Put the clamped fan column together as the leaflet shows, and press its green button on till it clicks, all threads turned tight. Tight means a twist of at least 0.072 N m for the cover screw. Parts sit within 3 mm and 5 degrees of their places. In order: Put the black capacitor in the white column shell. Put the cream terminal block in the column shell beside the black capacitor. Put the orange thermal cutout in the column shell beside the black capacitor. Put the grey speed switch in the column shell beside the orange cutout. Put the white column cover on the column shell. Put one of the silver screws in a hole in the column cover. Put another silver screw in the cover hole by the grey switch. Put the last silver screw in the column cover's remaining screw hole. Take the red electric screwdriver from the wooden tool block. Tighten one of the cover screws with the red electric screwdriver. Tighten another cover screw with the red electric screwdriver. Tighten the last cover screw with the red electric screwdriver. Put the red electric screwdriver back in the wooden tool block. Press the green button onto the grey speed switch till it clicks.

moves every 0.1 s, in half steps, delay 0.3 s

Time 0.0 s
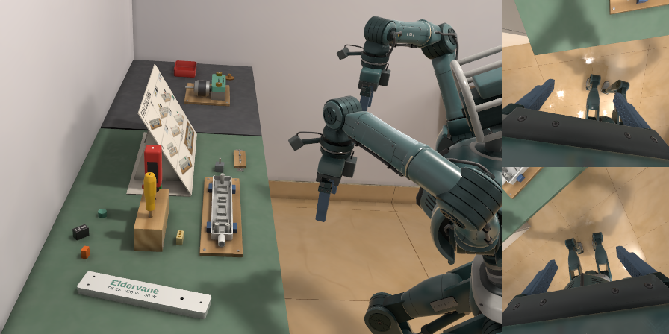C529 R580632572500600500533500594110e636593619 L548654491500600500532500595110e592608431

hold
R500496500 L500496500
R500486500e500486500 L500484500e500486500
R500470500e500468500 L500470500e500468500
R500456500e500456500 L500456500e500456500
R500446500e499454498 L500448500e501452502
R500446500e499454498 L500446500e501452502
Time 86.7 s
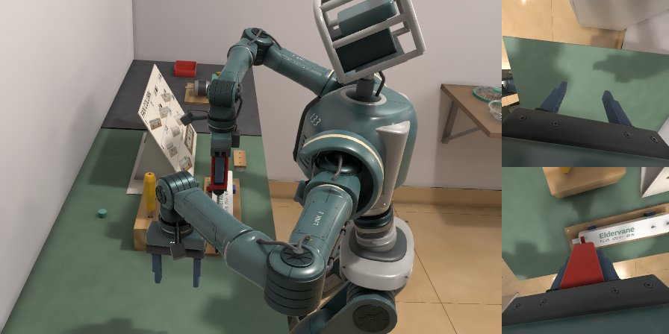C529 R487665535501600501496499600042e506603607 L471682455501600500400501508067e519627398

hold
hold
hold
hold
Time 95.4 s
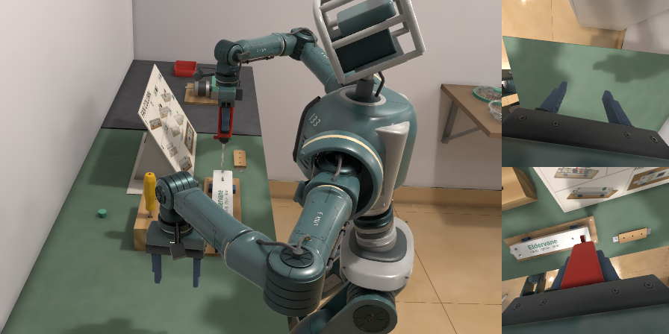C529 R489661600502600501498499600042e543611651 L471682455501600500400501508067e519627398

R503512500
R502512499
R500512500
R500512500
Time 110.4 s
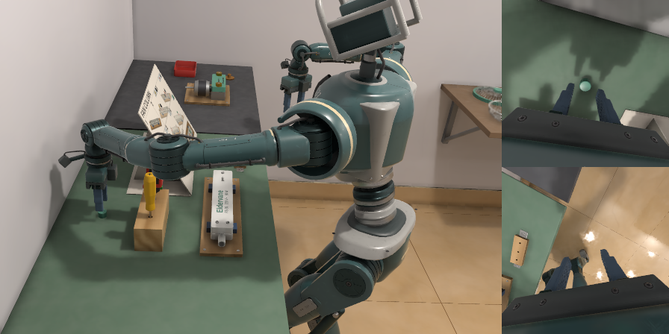C529 R548682685500600500574500567056e623623683 L408706554500600500496500600040e462638503

hold
hold
L500500500501498502465
hold
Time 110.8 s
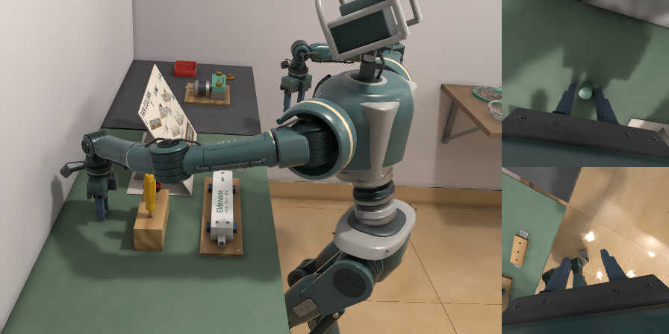C529 R548682685500600500574500567056e623623683 L408712554500600501496499600036e462640504

L499500498500500500500
hold
hold
hold
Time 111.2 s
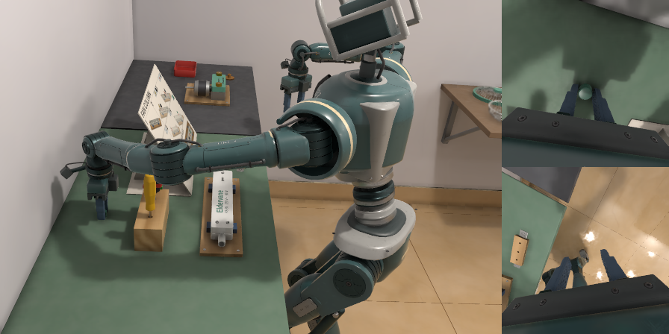C529 R548682684500600500574500567056e623623683 L408712554500600501495499600024e462640504

L501472502
L499440506
L499410514
L499398524
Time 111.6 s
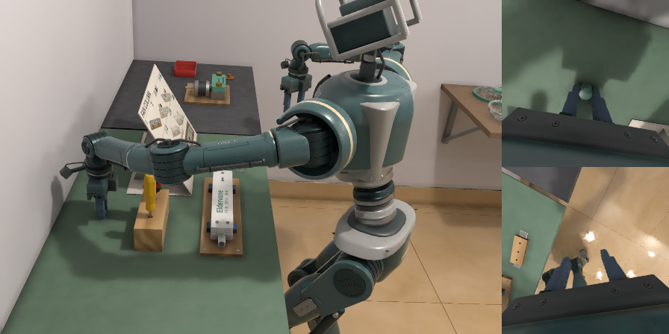C529 R548682685500600500574500567056e623623683 L408712554500600501496499600023e462640503

L500392531
L501392533
L506394532
L516396531
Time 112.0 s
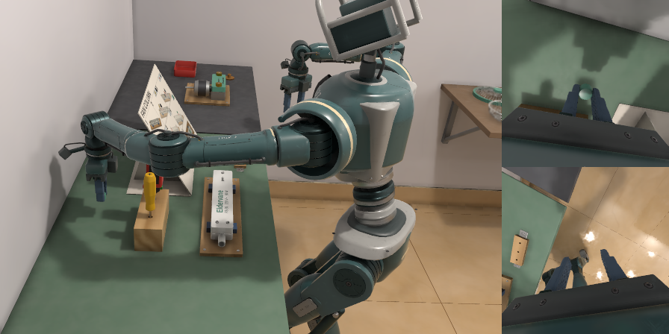C529 R548682685500600500574500567056e623623683 L408694557500600501496499600023e461631504

L538404531
L563418526
L585440518
L600460514
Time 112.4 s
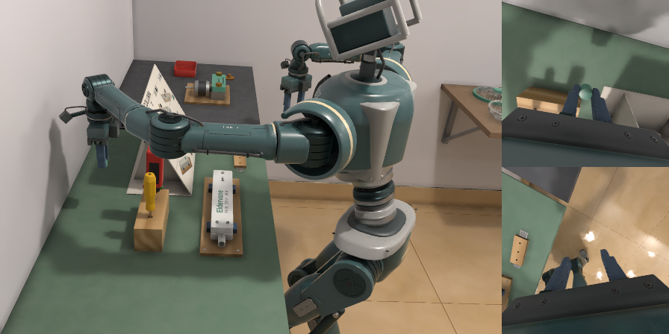C529 R548682685500600500574500567056e623623683 L411672564500600501496499600023e461622507

L608474512499500498500e506486464
L611480509e505486472
L613490511e505492478
L611500515
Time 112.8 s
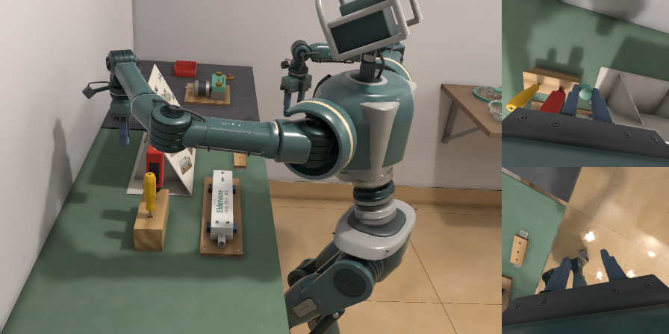C529 R548682684500600500574500567056e623623683 L429660568499600501496499600023e462619500

L609516522
L604532528
L596550535
L587562539
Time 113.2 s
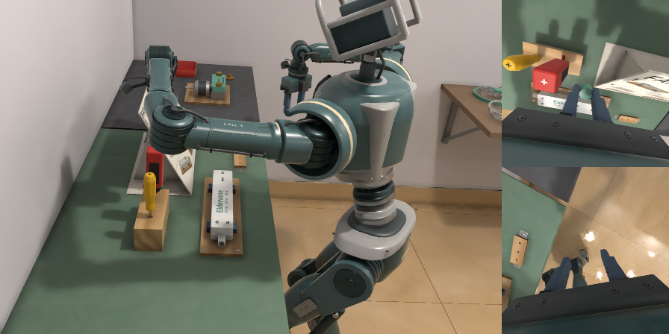C529 R548682684500600500574500567056e623623683 L451658571499600500496500600023e462618498

L580572540
L576574541
L576572541
L574570540e498524561
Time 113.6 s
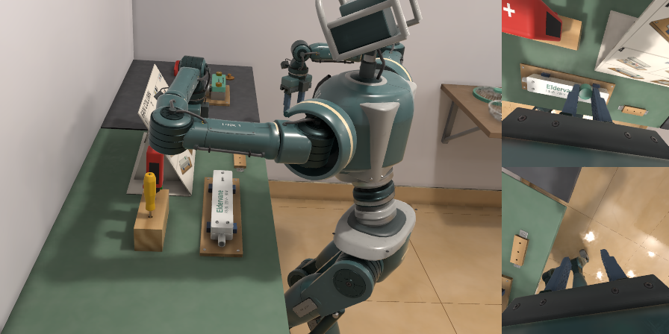C529 R548682685500600500574500567056e623623683 L471669578500600500496500600023e461622505

L560566531
L541556521
L520534512
L507512505
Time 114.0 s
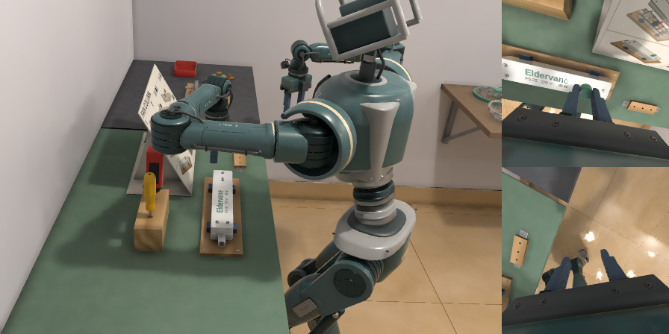C529 R548682685500600500574500567056e623623683 L484682586500600500496500600023e460627514

hold
hold
hold
L499514498
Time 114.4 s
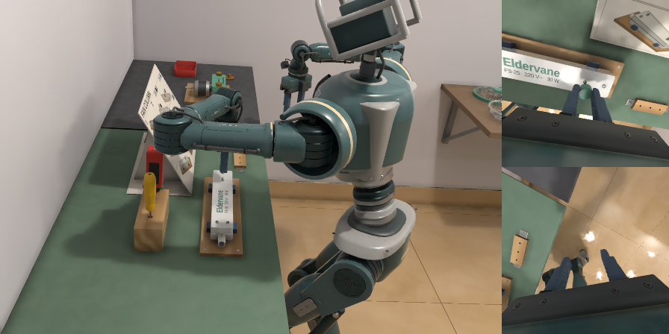C529 R548682684500600500574500567056e623623683 L490690589500600500496500600023e461630519

L500528497498500501500
L500532497
L502524499
L500518500
L500516500
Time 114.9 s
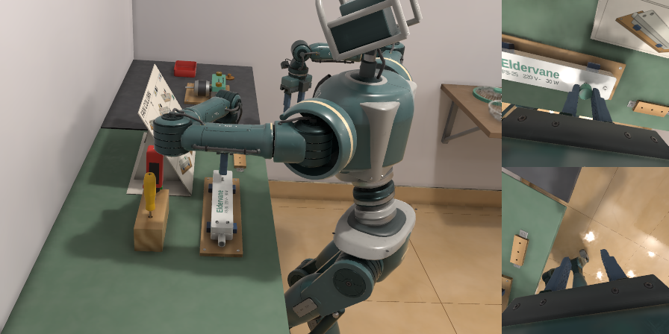C529 R548682685500600500574500567056e623623683 L490693588500600500496500600023e461631519

L500516500
L500518500
L500518500
L500524500
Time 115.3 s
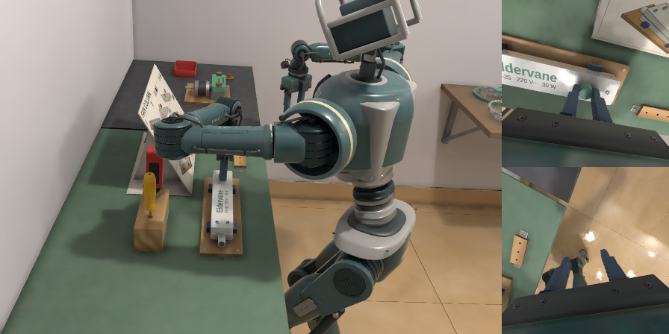C529 R548682685500600500574500567056e623623683 L490698588500600500496500600023e461634520

L500524500
hold
hold
L500512500
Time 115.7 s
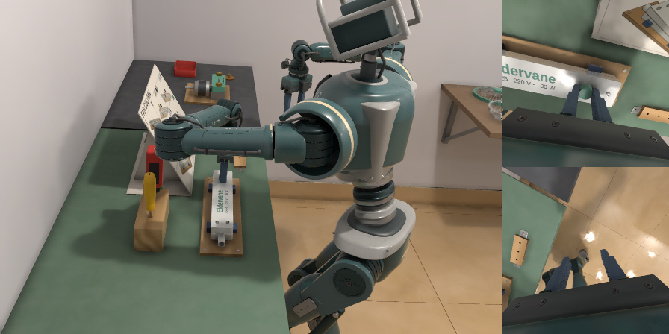C529 R548681684500600500574500567056e623623683 L490698588499600500496500600023e461634520

L500502500499500498510
L500500500500500500509
hold
hold
L500494500
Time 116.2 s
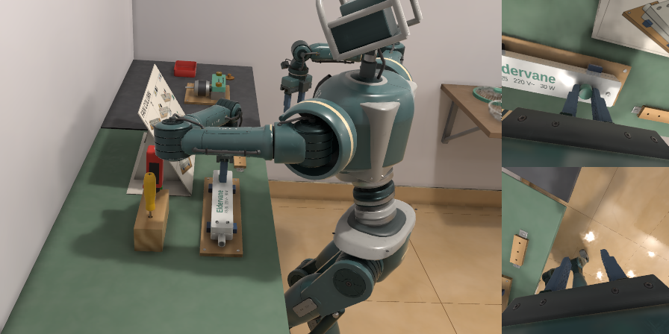C529 R548682685500600500574500567056e623623683 L490698588499600499496500600030e461635520

L500474497
L498450491500500500528
L493430472
L487424453
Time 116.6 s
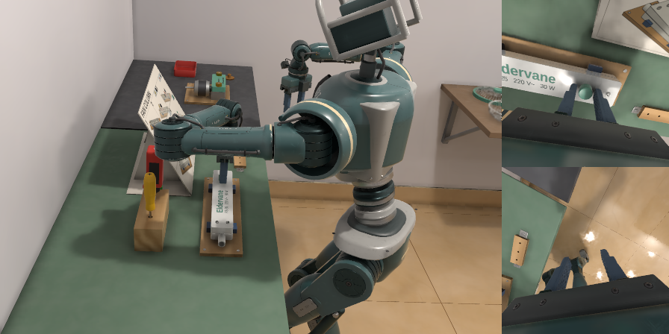C529 R548682685500600500574500567056e623623683 L490698588499600500496500600032e461633520

L484422440
L483426436
L486436442
L489450455
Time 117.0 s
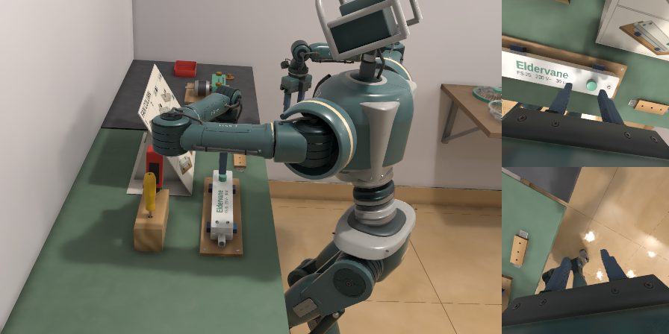C529 R548682685500600500574500567056e623623683 L488685583499600500496500600053e460628514

L494472474499500498500
hold
hold
hold
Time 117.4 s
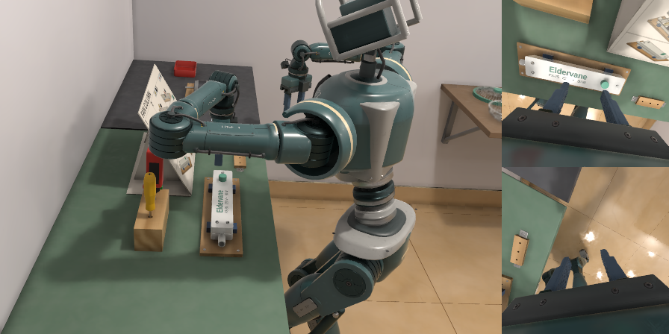C529 R548682684500600500574500567056e623623683 L486671571499600500496499600060e462622499

hold
hold
hold
hold
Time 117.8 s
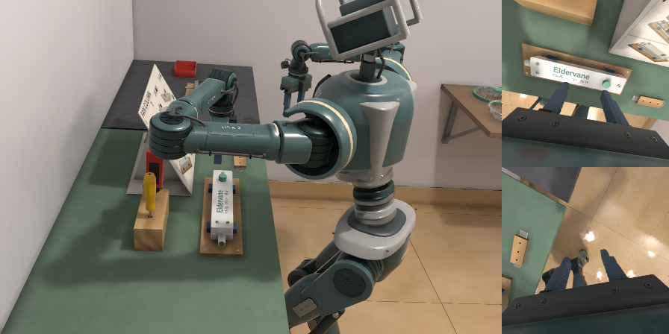C529 R548682685500600500574500567056e623623683 L485671570499600500496500600060e462622499

hold
hold
hold
hold
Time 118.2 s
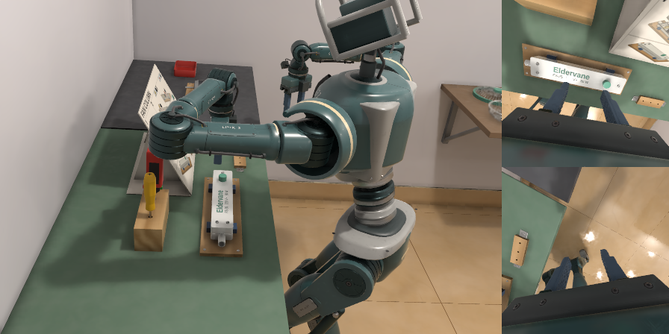C529 R548682685500600500574500567056e623623683 L485671570499600500496500600060e462622499

hold
hold
hold
hold
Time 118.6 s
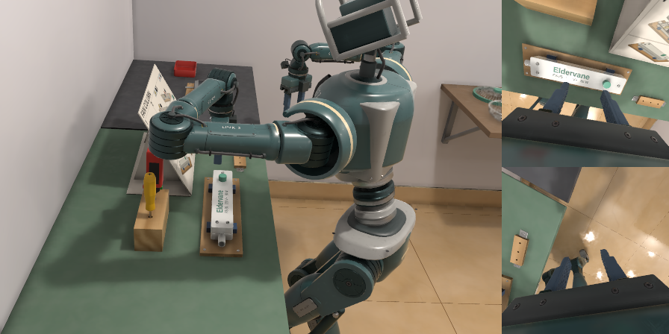C529 R548682685500600500574500567056e623623683 L485671570499600500496500600060e462622499

done
